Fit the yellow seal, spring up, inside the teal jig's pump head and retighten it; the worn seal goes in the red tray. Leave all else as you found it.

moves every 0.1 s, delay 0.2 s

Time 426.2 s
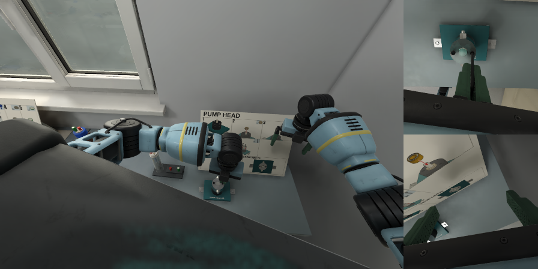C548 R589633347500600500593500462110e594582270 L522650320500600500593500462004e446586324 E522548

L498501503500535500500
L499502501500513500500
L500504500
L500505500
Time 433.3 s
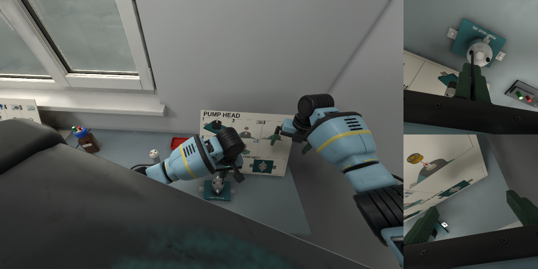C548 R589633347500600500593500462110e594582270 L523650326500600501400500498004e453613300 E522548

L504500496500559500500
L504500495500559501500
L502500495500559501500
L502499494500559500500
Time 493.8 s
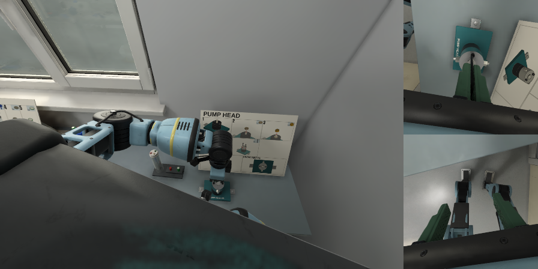C548 R498651273500600500600500492070e567618244 L516650323500600500503500600004e440583326 E522548

L498500503500441499500
L497500502500441500500
L497501501500440500500
L498500501500440500500e497514490
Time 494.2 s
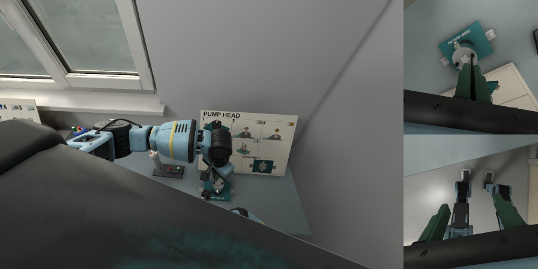C548 R498651273500600500600500492070e567618245 L515650324500600500425500566004e439588323 E522548

L497500500500441499500
L497500500500441499500
L496501499500441500500e498515488
L497500498500441500500e500515488
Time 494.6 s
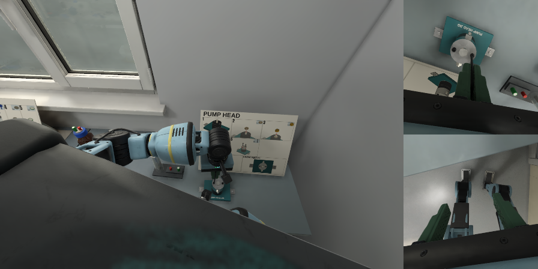C548 R498651273500600500600500492070e567618245 L514650325500600500401500483004e438595318 E522548

L498500498500444500500
L499502498500465500500
L500502500501487500500
L500504500
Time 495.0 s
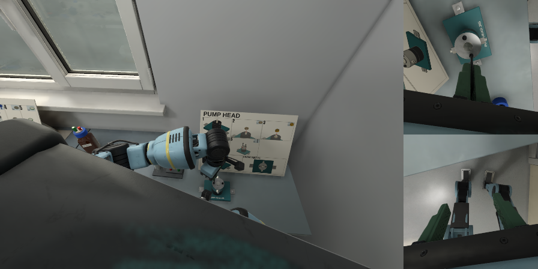C548 R498651273500600500600500492070e567618244 L513650324500600499449499414004e438602312 E522548

L500505500
L500504500
hold
hold
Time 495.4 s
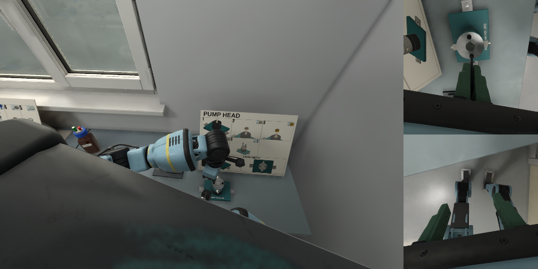C548 R499651273500600500600500492070e567618245 L513651324500600500459500409004e438603311 E522548

L500501500
L500498500
hold
L500500500
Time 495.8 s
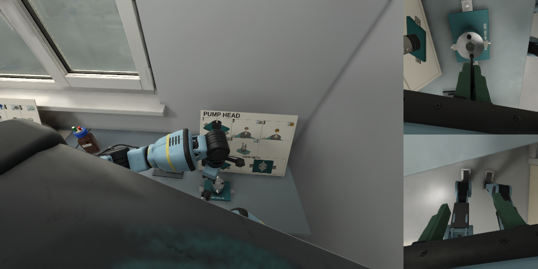C548 R498651273500600500600500492070e567618244 L513651324499600500459500409004e438603311 E522548

L500503500
L500505500
hold
hold
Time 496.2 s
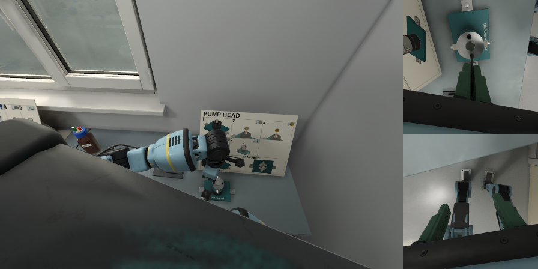C548 R498651273500600500600500492070e567618245 L513651324499600500459500409004e438603311 E522548

hold
hold
L502501500500525500500e499491508
L503501501499550500500
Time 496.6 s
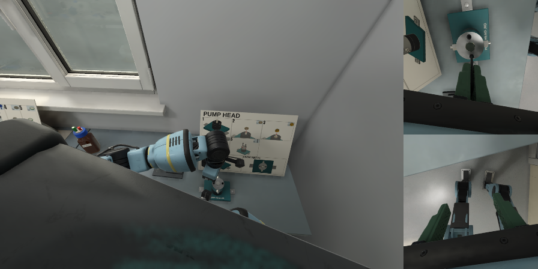C548 R498651273500600500600500492070e567618245 L513652324499600500459500409004e438604311 E522548

L503501501499559500500
L504501501499559500500
L504501500500560500500e502483514
L504501499500560500500e502482513
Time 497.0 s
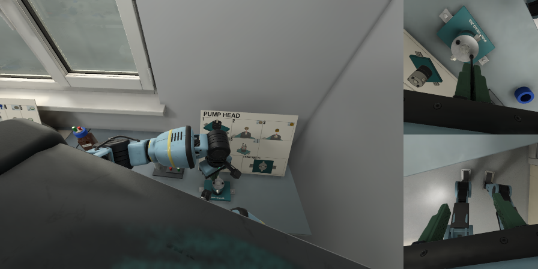C548 R498651273500600500600500492070e567618245 L513652325499600500410499456004e438599315 E522548

L504501498500560500500e502484511
L504501498499560500500e503486509
L504501497499560500500e503487509
L503501496500560500500e503487508
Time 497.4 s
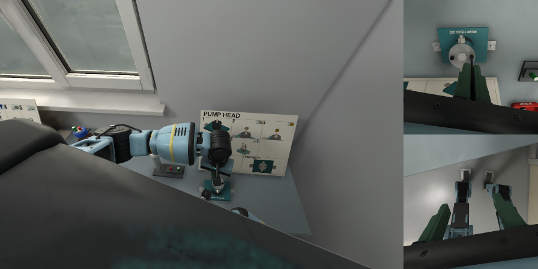C548 R499651273500600500600500492070e568618245 L515652325499600500409499542004e439591321 E522548

L502501496500560500500e502487507
L502501495499560500500e502487507
L501501495499560500500e502487507
L500501495499560500500e501488506
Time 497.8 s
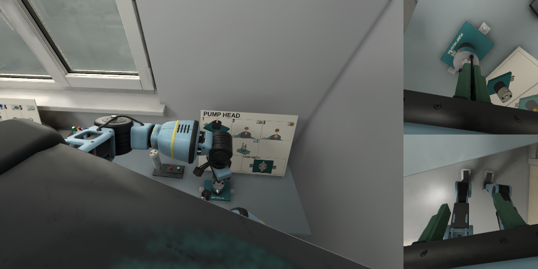C548 R499651273500600500600500492070e568618245 L516652324499600501476499597004e440585324 E522548

L499501495499560500500e501488506
L499501496499560500500e501488506
L498501496499560501500e501488505
L497501497499560501500e501487504
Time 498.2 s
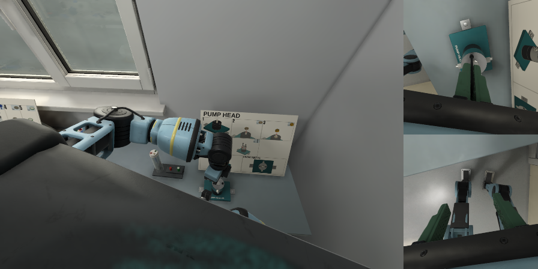C548 R498651273500600500600500492070e567618244 L515652322500600501560500580004e441579327 E522548

L496501498499560500500
L496501499499560500500
L496501500500560501500
L497501500500560501500
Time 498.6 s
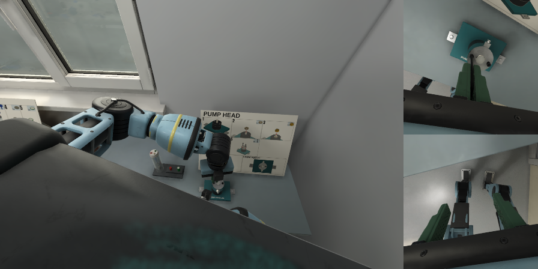C548 R499651273500600500600500492070e567618245 L514652322500600500600500503004e441574330 E522548

L497501501500560501500
L498501502500556501500e504487504
L499498501500533501500
L500495500500505500500
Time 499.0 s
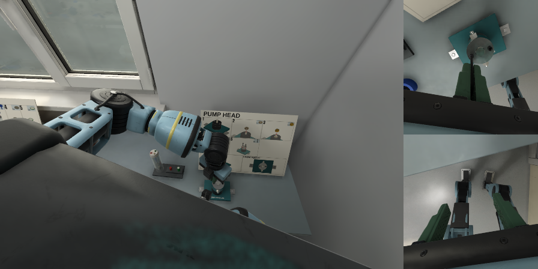C548 R499651273500600500600500492070e567618245 L513652322500600500566500425004e442569331 E522548

L503494498499476500500
L505496497499455499500
L506499498500446499500
L506500499500444500500e503510497
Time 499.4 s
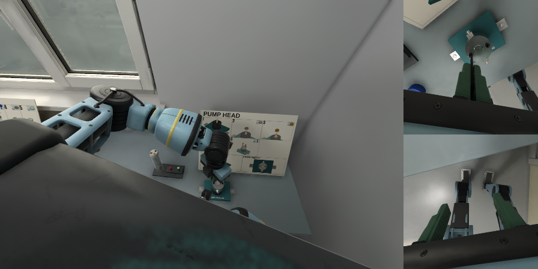C548 R499651273500600500600500492070e568618245 L513650322499600499570500429004e443567332 E522548

L507500499500444500500e505509497
L508500499500444500500e504511497
L508499500500444500500e504512496
L507500500500443500500e503512495
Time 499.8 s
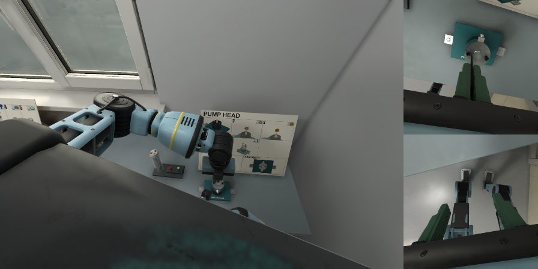C548 R499651273500600500600500492070e567618245 L516650321500600500600500504004e443572330 E522548

L507499502501443500500e502511495
L506501502500444500500e502512495
L505500502500444499500e502513495
L505499503500444499500e501512495
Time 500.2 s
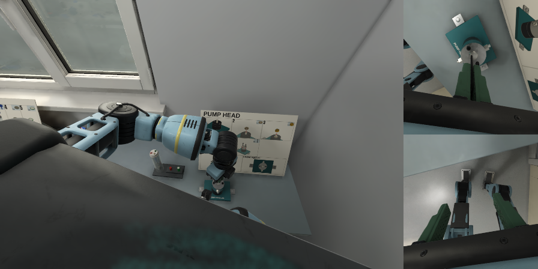C548 R499651273500600500600500492070e567618245 L519650322499600500564501577004e445577328 E522548

L505500502500444499500e502512494
L504500503500444500500e502512494
L503500503500443500500e502513493
L502500503500443500500
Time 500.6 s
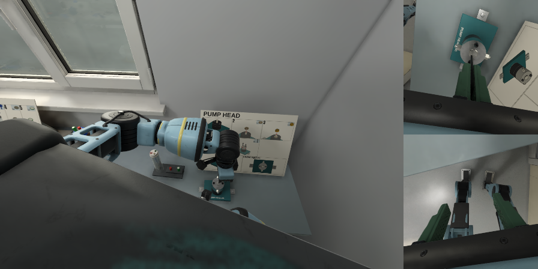C548 R499651273500600500600500492070e567618245 L521650323500600500486500599004e446582326 E522548

L502499502500444499500
L502500501500444499500e500512493
L502500501500444500500
L501500501500444500500
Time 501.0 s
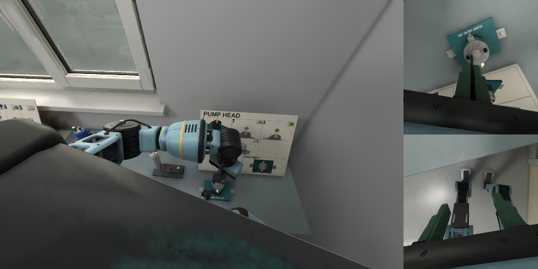C548 R499651273500600500600500492070e567618245 L522650324500600500416500555004e446588323 E522548

L501500500500444499500
L500500500500447499500e500513491
L500501500500467500500
L500503500500488500500
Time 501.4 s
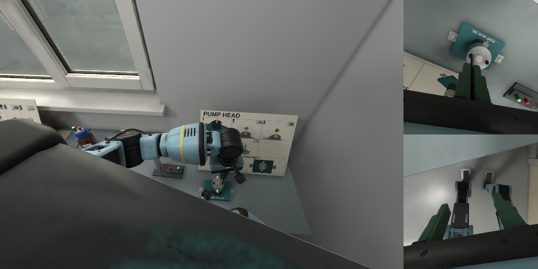C548 R498651273500600500600500492070e567618245 L523650324500600500403500475004e446594319 E522548

L500504500
L500505500
hold
hold
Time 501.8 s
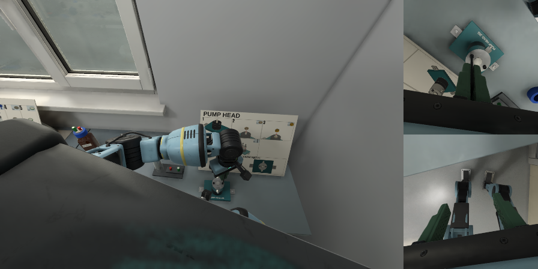C548 R499651273500600500600500492070e567618245 L523650324500600500410500457004e446596317 E522548

hold
L500501499
L500498499
hold
L500500501
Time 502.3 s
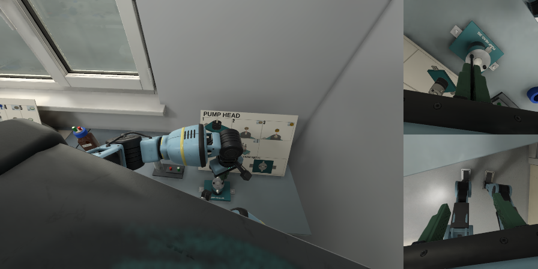C548 R498651273500600500600500492070e567618244 L523650324500600500410500457004e447596317 E522548

L500503500
L500505500
hold
hold
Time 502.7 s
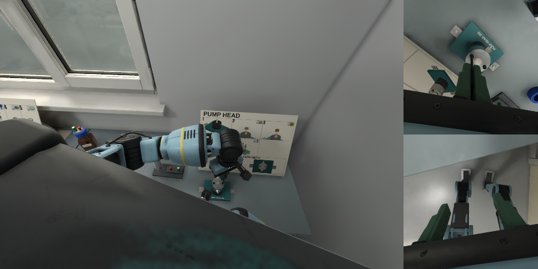C548 R499651273500600500600500492070e567618245 L523650324500600500410500457004e447596317 E522548

L500496499
L500488499
L500483501
L500485500
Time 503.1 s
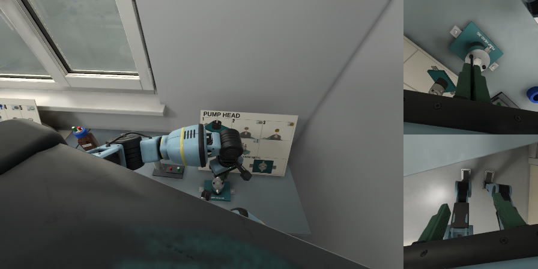C548 R498651273500600500600500492070e567618244 L523649324500600500410500457004e447596317 E522548

L500493500
L500501500
hold
hold
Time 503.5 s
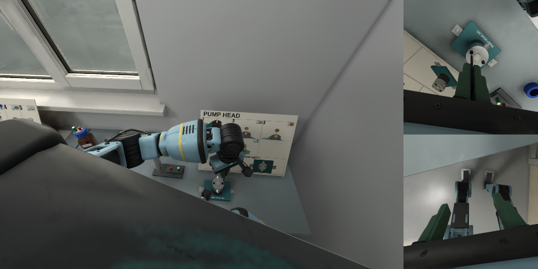C548 R498651273500600500600500492070e567618245 L523645324500600500410500457004e447595318 E522548

hold
L500508500
L500515501500501500500
L499513500
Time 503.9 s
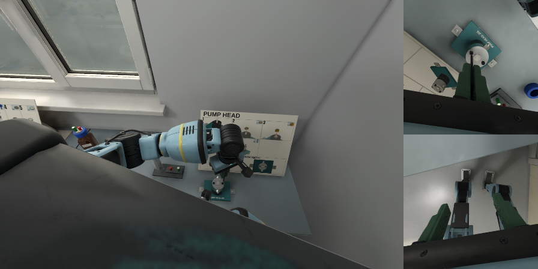C548 R498651273500600500600500492070e567618245 L523645324500600500410500457004e447595318 E522548

L500507500
L500505500
L500505500
L500504500
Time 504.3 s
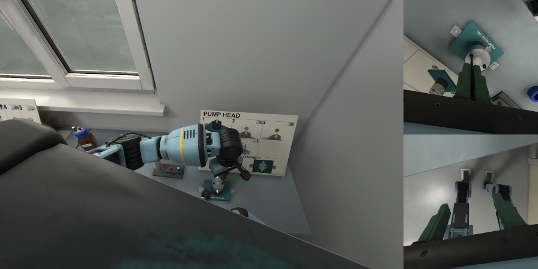C548 R498651273500600500600500492070e567618245 L523650324500600500409500458004e446597317 E522548

hold
hold
L499501500
L499498500
hold
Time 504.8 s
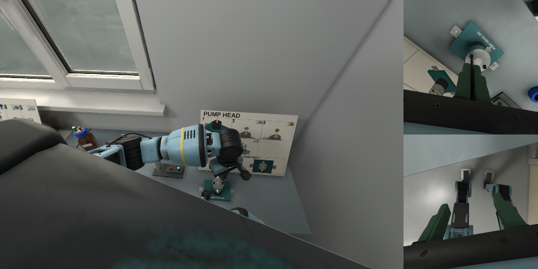C548 R499651273500600500600500492070e568618245 L523651324500600500409500458004e447597317 E522548

L500499500
L500503500
L500505500
L500504500
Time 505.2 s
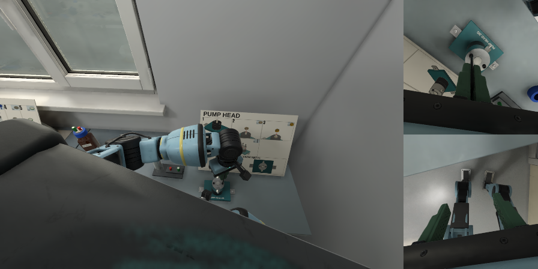C548 R499651273500600500600500492070e567618245 L522650324500600500409500458004e446597317 E522548

hold
hold
L500495500e499496504
L500487500
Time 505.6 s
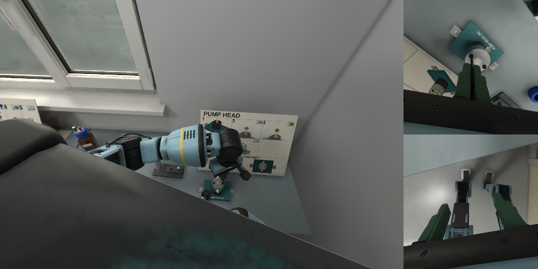C548 R499651273500600500600500492070e568618245 L523651324500600500409500458004e447597317 E522548

L500483501
L500486500
hold
L500500500
